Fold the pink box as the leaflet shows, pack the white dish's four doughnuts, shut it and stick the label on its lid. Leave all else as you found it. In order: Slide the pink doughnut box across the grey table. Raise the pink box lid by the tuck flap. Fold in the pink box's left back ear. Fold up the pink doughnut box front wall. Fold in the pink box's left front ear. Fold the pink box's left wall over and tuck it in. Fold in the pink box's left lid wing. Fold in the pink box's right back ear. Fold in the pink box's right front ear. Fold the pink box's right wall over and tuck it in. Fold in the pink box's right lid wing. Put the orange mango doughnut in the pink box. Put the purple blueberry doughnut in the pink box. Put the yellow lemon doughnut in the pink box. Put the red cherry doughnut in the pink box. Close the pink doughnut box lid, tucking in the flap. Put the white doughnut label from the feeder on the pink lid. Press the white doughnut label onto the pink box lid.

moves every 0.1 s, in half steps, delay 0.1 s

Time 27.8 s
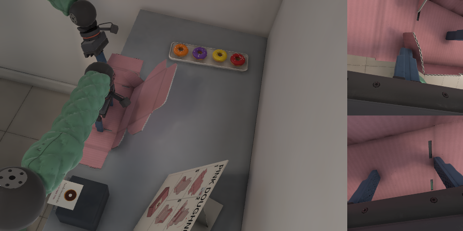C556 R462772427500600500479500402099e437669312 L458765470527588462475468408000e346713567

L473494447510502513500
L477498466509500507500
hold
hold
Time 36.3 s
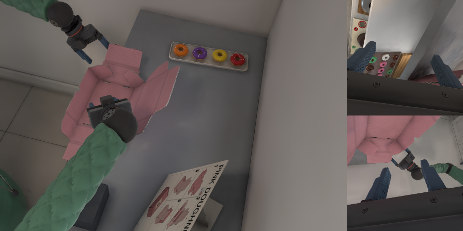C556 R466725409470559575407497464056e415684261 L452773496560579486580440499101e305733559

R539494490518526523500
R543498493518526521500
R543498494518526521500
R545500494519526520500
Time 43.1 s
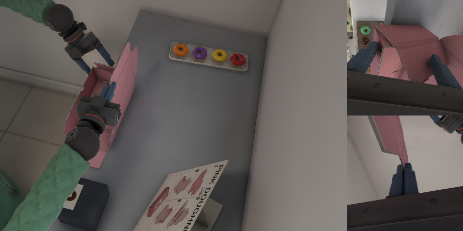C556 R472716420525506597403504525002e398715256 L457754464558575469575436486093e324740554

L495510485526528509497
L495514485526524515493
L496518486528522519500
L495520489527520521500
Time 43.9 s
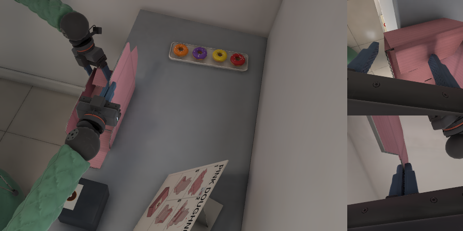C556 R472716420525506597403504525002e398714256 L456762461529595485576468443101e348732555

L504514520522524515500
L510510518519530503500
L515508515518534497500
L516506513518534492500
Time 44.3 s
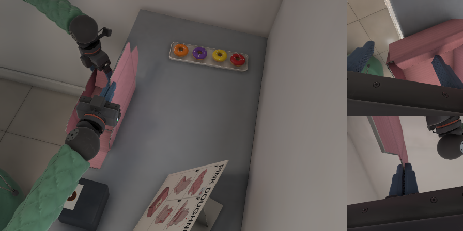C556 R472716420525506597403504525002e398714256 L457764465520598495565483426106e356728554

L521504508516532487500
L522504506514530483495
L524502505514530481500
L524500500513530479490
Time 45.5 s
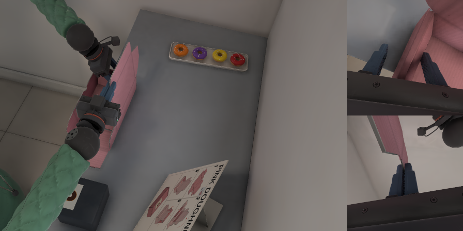C556 R472716420526506596403504526002e398714256 L472766465555583493494495400061e356718561

L510500489505528487500
L507498491504522489500
L501500493502512495500
L498500496
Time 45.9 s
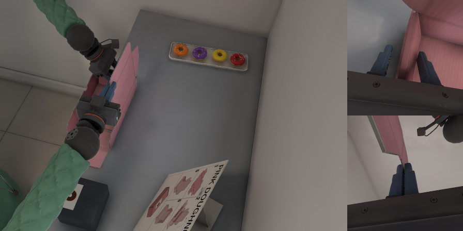C556 R472716420526506596403504526002e399714256 L474767463560579485475500403046e355715563

hold
L499498498500500500487
hold
hold
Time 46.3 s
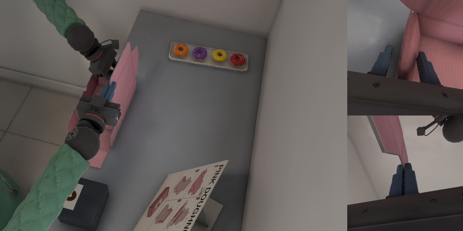C556 R472716420526506596403504525002e398714256 L474767462559579484474500403033e355715563

hold
L498498501502500499478
R498504496
hold
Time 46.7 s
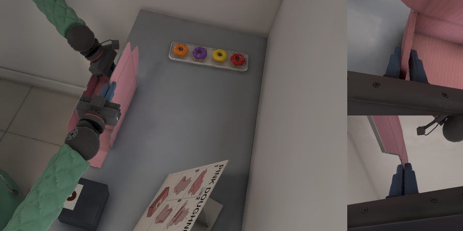C556 R472716420526506596403504525002e398714256 L474767463559579484474500403014e355715563

L499498498
L499498498500498500493
L499498498500498500493
L498498496502500499495
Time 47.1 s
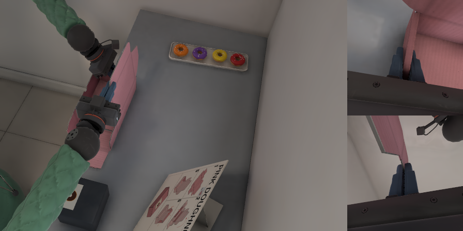C556 R472716420525506597403504525002e398714256 L474767463559579484475500403009e355715563

L499498498502500499495
hold
L497494499
L497490499
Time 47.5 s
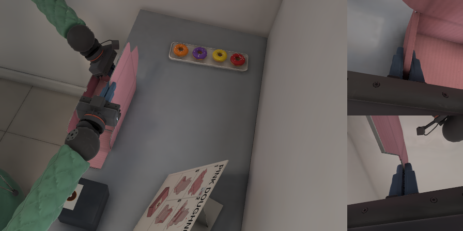C556 R472716420525506597403504525002e398714256 L474767463559579485475500403008e355716563

hold
hold
L498492496
hold
hold
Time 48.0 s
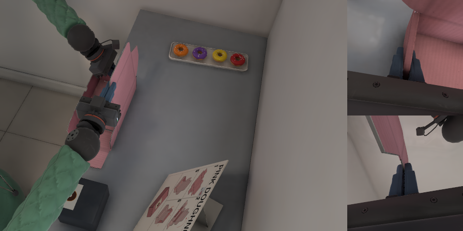C556 R472716420525506597403504525002e398715256 L474767463559579485475501403008e355715563

L497502497497500499504
L497508497
L497514497
L497518497
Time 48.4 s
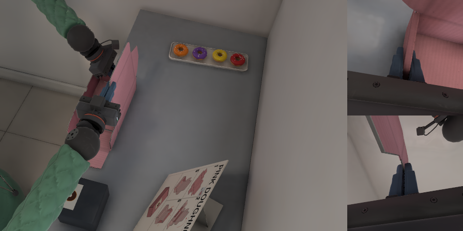C556 R472716420525506597403504525002e398714256 L474767463560579485475500403009e355716563

L497524499
L497528499500500500500
hold
L497528499501500502504
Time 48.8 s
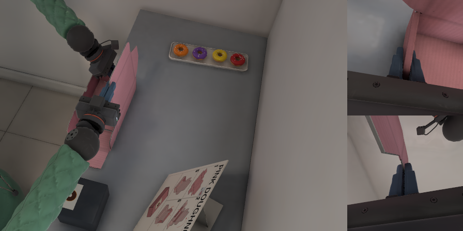C556 R472716420525506597403504525002e398715256 L474768463561578484475500403009e354716563

hold
hold
hold
hold
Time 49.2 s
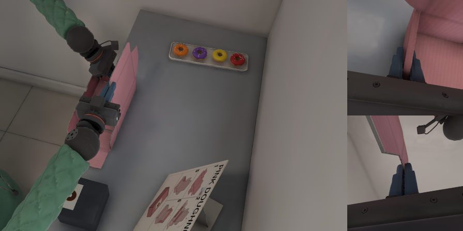C556 R472716420525506597403504525002e398714256 L474768463560578485475500403009e354716563

hold
L499526498
L499528498
L499528498
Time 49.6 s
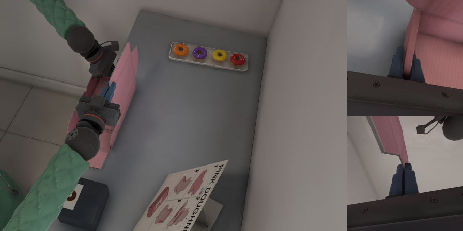C556 R472716420525506597403504525002e398714256 L474769463560578485475500403009e355716562

L499528498
hold
hold
L499530498
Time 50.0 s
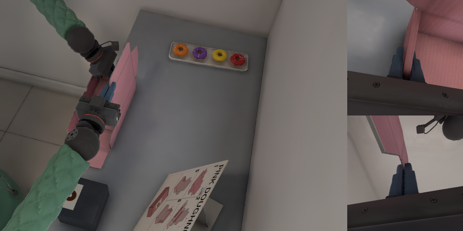C556 R472716420525506597403504525002e398715256 L474769463560579485475500403009e355717562

L499534498
hold
hold
hold
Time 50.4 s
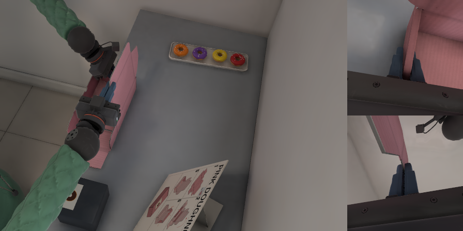C556 R472716420525506597403504525002e398715256 L474769463559580485475501403009e355717562

L499522498498500496490
L499514498498500496510
L499504498
L501496497498500496519
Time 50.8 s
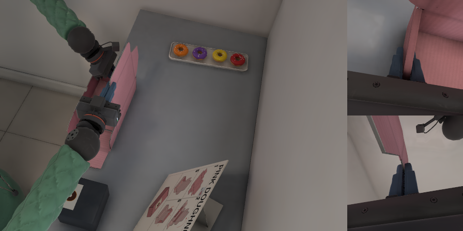C556 R472716420525506597403504525002e398715256 L474769463559580485475501403009e355717562

L501486497
L499482498498500496485
L497486497499500498500
L497494497500500500472
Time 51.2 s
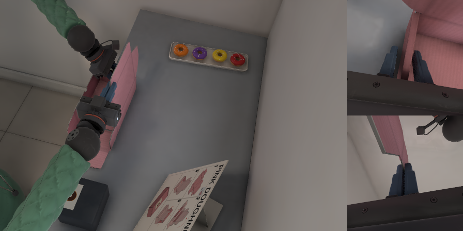C556 R472716420525506597403504525002e398715256 L474767463559579485475500403028e355716563

hold
L499500498
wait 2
L497496499
L497494499
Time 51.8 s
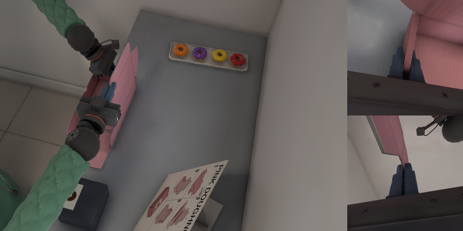C556 R472716420525506597403504525002e398715256 L474767463559579485475500403009e355716563

hold
L499492498
hold
hold
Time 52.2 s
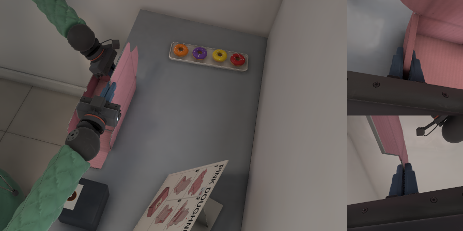C556 R472716420525506597403504525002e398715256 L474767463559579485475500403009e355716563

hold
L497502497499500498504
L497510497
L497516497
L497520499
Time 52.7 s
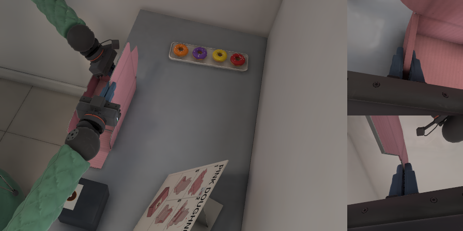C556 R472716420525506597403504525002e398714256 L474767463560579485475500403009e355716563

L497526499
L497532499
L497532499500500500504
hold
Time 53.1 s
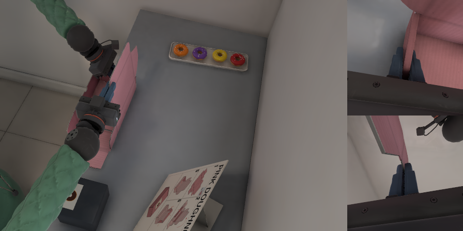C556 R472716420525506597403504525002e398715256 L474768463560579485475500403009e355716562

hold
L499524498500500500504
L499522498
hold
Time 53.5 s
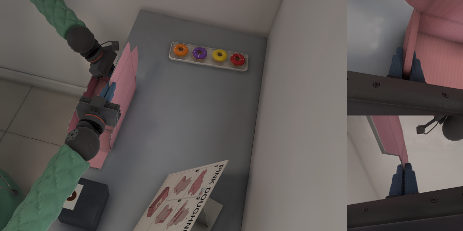C556 R472716420525506597403504525002e398714256 L474769463559579485475500403009e355717562

hold
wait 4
L503512497500500500510
L507502495500500500531
L509484496e515498495
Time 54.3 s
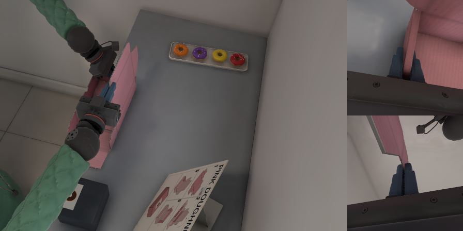C556 R472716420525506597403504525002e398714256 L474769463560579485475500403009e355717562

L503462497
L476434504
L451416512498502501492
L461422521491504510500
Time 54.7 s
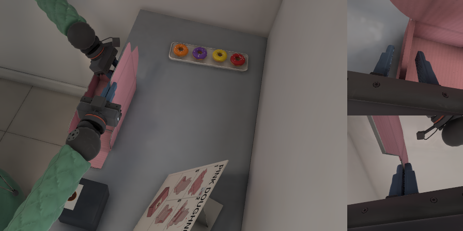C556 R473716420525506597403503525002e398714256 L474762463559579485475500403040e355713564

L486444528485508522500
L511464530481510528492
L524478531479510531500
L528482529477510532492
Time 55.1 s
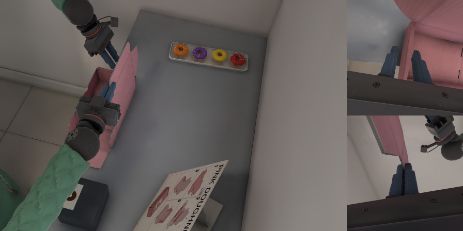C556 R472716420525506597403504525002e398715256 L470749469546585473471485406026e354699571

L526480530476510530500
L523480529478510529492
L526480526478510529500
L536484517479510531496
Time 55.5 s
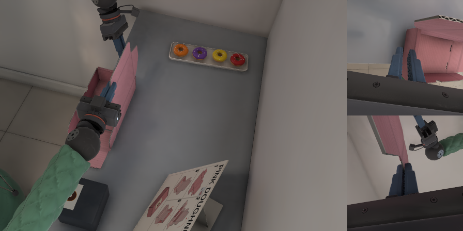C556 R472716420525506597403504525002e398715256 L476746475527586457470466411010e357697571

L546488506481510532500
L556492493484510533497
L560494483483510531500
L549494472479510527500
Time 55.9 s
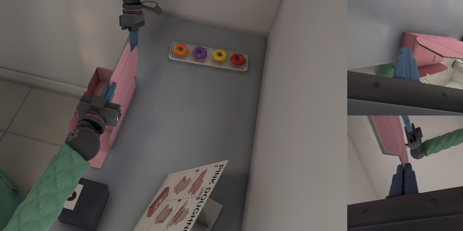C556 R472716420525506597403503525002e398715256 L486744478502582443474446420000e370704562

L533492466475508522500
L509492459471502513500
L483494460468498503500
L454494479477494492500
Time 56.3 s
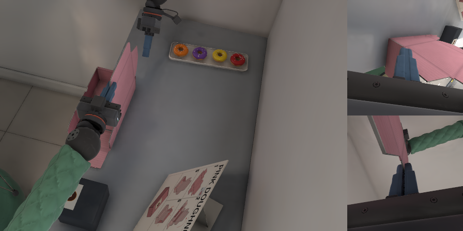C556 R472716420525506597403503525002e398714256 L493743470487567427480426436000e379714551

L436494499489492485500e435500541
L428496500499490478500
L433498486504488474500
L448498459507488475500
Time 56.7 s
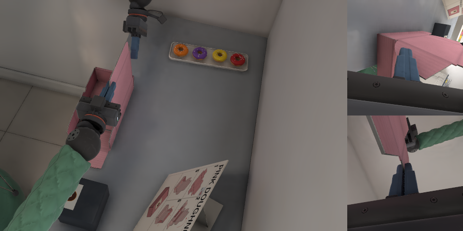C556 R472716420524506597403503523002e398716256 L482742469497562422476424440000e367712560

L465498439510488474500
L491500430514488472500
L509500431516486471500
L522500440515488474500
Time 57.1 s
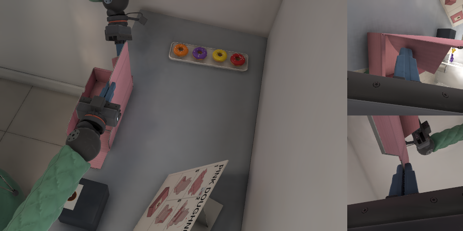C556 R472716420524506597403503524002e397716256 L476742458517567428468434432000e359710564

L527498458511492480500
L521496478506494489500
L504496494502496495510
L477496508506496493508
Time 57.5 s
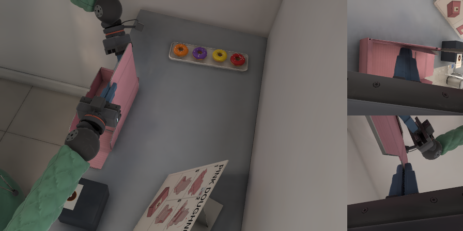C556 R473717420527506596404504526002e399713255 L480743450531569435464445424000e362713561

L455496517512494488514
L444498526520492485500
L445504530526490484514
L459512531530488485500
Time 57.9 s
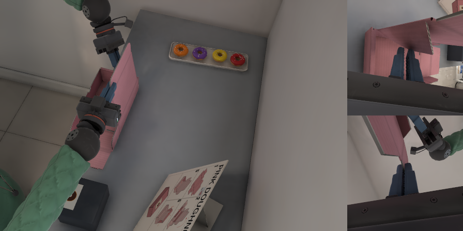C556 R472717420526506596403504525002e398714256 L472743454540573444464457417018e354705569

L473516529531488487508
L481516528531488487500
L483516527531488487507
L483520527531488487500
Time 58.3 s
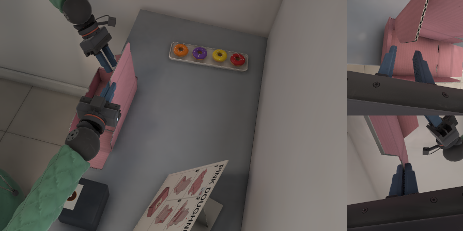C556 R472717420525506597403503525002e398714256 L467746460551578463468477408031e351703571

L491524524528490488497
L509536511521492493500
L528550499512496497492
L539558490504498498500
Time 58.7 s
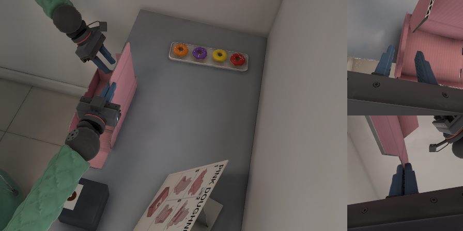C556 R472717420525506597403503525002e398715256 L465752465559579482474498404035e350707569

L539554490502500499496
L535548489
L528538490
L517520493
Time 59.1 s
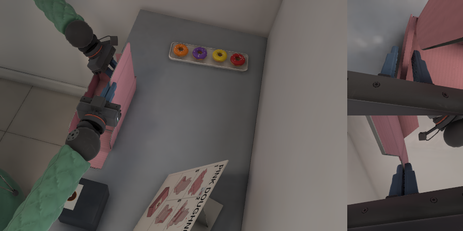C556 R472717420525506597403503525002e398714256 L474765463559579484474500403026e354717563

Le509506492
hold
L497496499500500500492
hold
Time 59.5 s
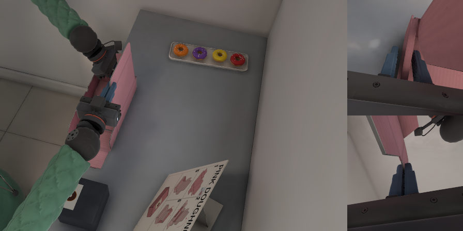C556 R472717420526506596403503525002e398714256 L476768462559579484474500403026e355718561

hold
L499496498500500500492
hold
L498496496500500500496
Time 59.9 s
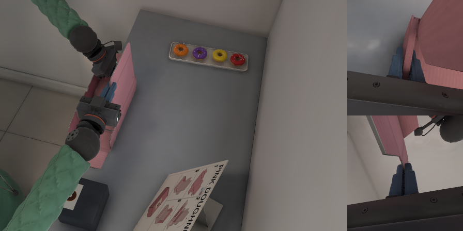C556 R472717420526506596403503525002e398714256 L476768462559579484474500403010e355718561

hold
L497496497500500500497
L497496499500500500497
L497500499500500500497
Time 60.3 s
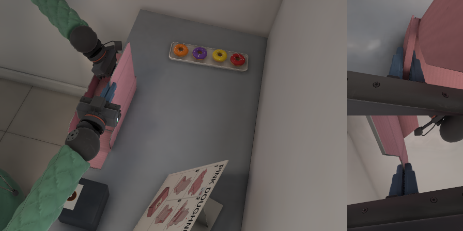C556 R472717420526506596403503525002e398714256 L476768462559579484474500403009e355719561

L499502498500500500497
hold
hold
hold
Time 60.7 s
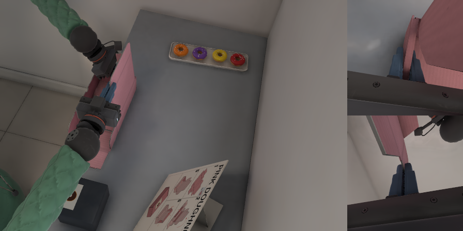C556 R472717420526506596403503525002e398715256 L476768462559579484474500403009e355719561

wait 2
L497502499
R497500499498500501504
R504498498498500494500
R515494494494502487500
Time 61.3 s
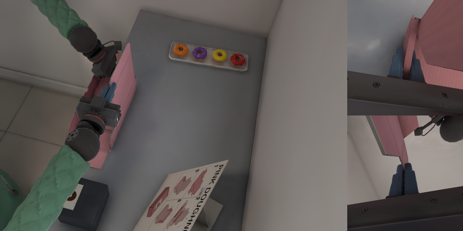C556 R472717420526506596403503525002e398714256 L476768462560579484474500403009e355719561

R515494494492502477500
R505496496490502467500
R495496498489500464500
R491496500489500464500 L497502499500500500497
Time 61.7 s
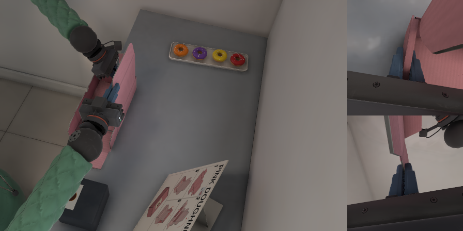C556 R474717419527506596406523525002e397717257 L476768462560579484474500403009e355719561

R493498499489502464500e502504504 L497502499500500500497
R493498499488502462500 L497502499500500500497
R493500499488502462500 L497502499500500500497
R495500498488502462500 L497502499500500500497
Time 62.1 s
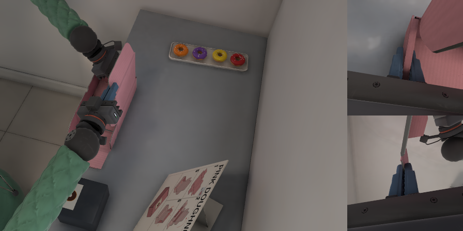C556 R473717420529506596415548523002e396718257 L476768462560579484475500403009e355719561

R495502498490502461500 L497502499502500499497
R495502498490502461500 L497502499502500499497
R496502500488502462500e493518509 L497502499500500500497
R496502500489502464500e494516511
